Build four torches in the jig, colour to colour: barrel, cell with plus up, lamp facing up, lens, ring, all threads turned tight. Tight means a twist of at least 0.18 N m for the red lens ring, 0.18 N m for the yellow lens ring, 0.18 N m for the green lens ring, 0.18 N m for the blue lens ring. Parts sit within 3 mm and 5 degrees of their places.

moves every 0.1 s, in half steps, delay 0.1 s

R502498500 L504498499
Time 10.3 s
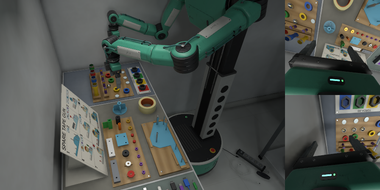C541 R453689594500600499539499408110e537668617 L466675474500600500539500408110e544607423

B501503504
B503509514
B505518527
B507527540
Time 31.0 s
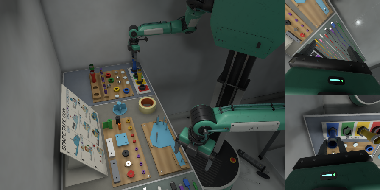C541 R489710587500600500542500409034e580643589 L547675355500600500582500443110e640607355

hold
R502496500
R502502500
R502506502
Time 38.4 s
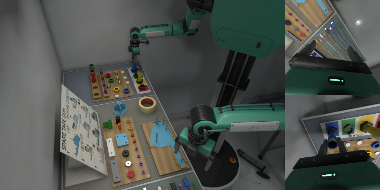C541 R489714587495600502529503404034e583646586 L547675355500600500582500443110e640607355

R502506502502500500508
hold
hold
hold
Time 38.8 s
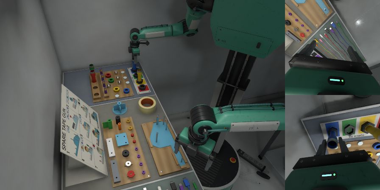C541 R489715587496600503529504404042e582646586 L547675355500600500582500443110e640607355

hold
R504498501
hold
hold
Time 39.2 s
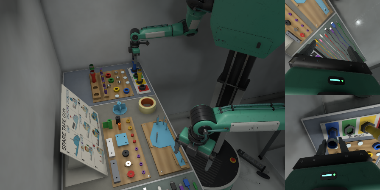C541 R489715587496600503529504404042e582646586 L547675355500600500582500443110e640607355

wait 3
R502498502
hold
hold
R502472502
R500444500
R489424496
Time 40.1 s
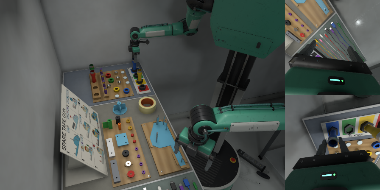C541 R489709587495600503529504404042e583645587 L547675355500600500582500443110e640607355

R474416490498500498504
R449430484
R425454475500502498500
R409476471
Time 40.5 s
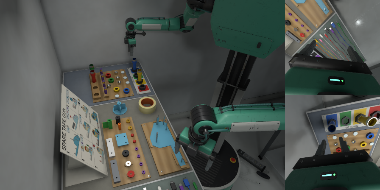C541 R478695584497600502528503404046e571642590 L548675355500600500582500443110e640607355

R404494470
R406504470
R411510471500502500500
R409512471
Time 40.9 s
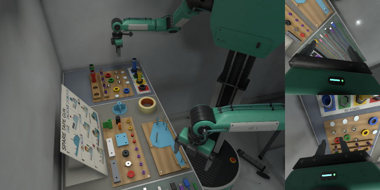C541 R456696577498600502527503404046e549642587 L547675355500600500582500443110e641607355

R409514471498500500500
R407514472
R407516472500502500500
R409516473500502500500
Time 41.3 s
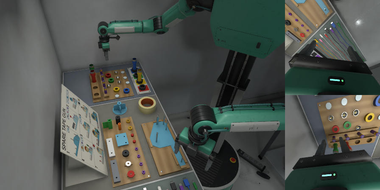C541 R434701571499600501527501404046e527640578 L547675355500600500582500443110e641607355

R413516475
R426514479500502500500
R441512483
R460510490
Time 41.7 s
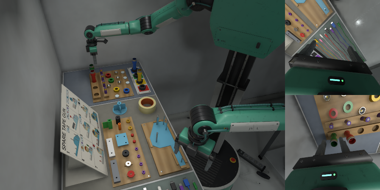C541 R417705565500600501526501403046e509634566 L547675355500600500582500443110e641607354

R477508493
R490506498
R498504500
hold
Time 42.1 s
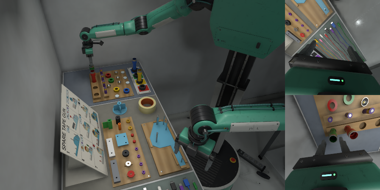C541 R413707564500600501526501404046e504633562 L547675355500600500582500443110e641607354

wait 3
R504496499
hold
hold
R506512499
R506526499
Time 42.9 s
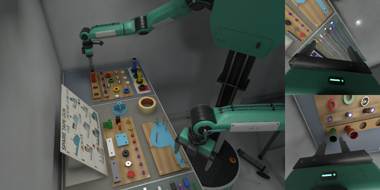C541 R413707564500600501526501404046e504633561 L547675355500600500582500443110e641607354

R504532499
R502532500
R504524499
R504514501
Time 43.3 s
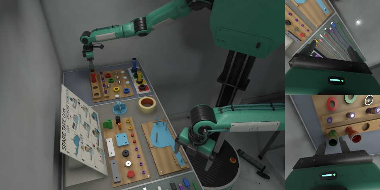C541 R413715564500600501527501404046e502634557 L547675355500600500582500443110e641607354

hold
hold
R504496501500500500484
hold
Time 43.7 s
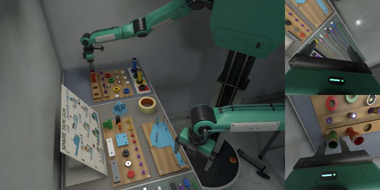C541 R413717564500600501527501404046e502634557 L547675355500600500582500443110e641607354

hold
R502496500500500500493
R502492500
R504470499
